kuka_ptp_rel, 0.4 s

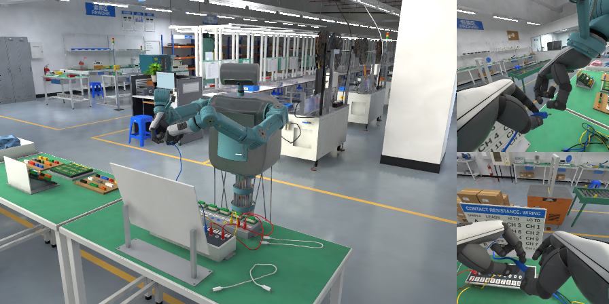R joints 86 5 -42 62 51 -91 71, 624 -12 418, -10 58 -81, 92 -26 -31, 11, tips 17 29 106, 17 66 108, 6 44 74. L joints 79 9 -33 57 73 -73 11, 629 15 419, -17 -59 -79, -87 46 -16, 1, tips 15 -35 124, 16 -56 126, 6 -45 62. Torso joints 379. Base. Camera 1742 1089 832, -79 -54 -28, -57 82 1

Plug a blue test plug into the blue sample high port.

R: PTP_REL {A1 -1.68, A2 5.16, A3 1.15, A4 8.54, A5 2.03, A6 -3.08, A7 -1.56}
R: GRIP(11.6)
L: PTP_REL {A1 0.07, A2 1.18, A3 -4.14, A4 4.45, A5 -4.57, A6 -0.89, A7 -2.28}
L: GRIP(0.0)
